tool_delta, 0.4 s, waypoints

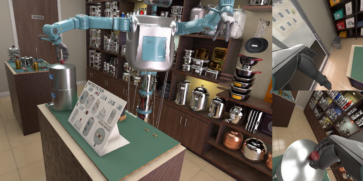R -505 253 1247, 0 100 -1, 28 1 96, 40, tips 16 19 124, 24 74 125, 6 74 126. L 429 24 931, -18 98 -5, -10 3 99, 72, tips 15 13 123, 15 -106 124, 6 -44 75. Base. Camera 632, 2 34 94, 100 -7 0

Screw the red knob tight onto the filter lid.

R501499501500499391501t500500500i500500500m500500500 L500500500500500500501t500500500i500500500m500500500 B500500500
